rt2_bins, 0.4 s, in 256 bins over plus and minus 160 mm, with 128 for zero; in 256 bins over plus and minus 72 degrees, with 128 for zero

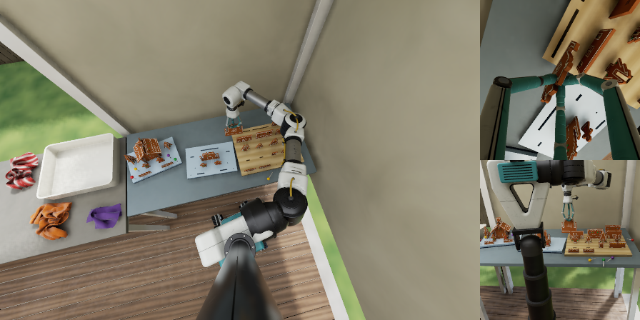R 637 -248 149, 0 0 -100, -98 19 0, 2, tips 0 -11 198, 4 4 198, -4 4 198. Base. Camera 28 -33 1185, 33 -14 -93, -40 -92 0

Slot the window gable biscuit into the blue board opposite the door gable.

0 118 199 132 128 128 126 227 128 128 128 128 127 128 128 127 128 128 128 128
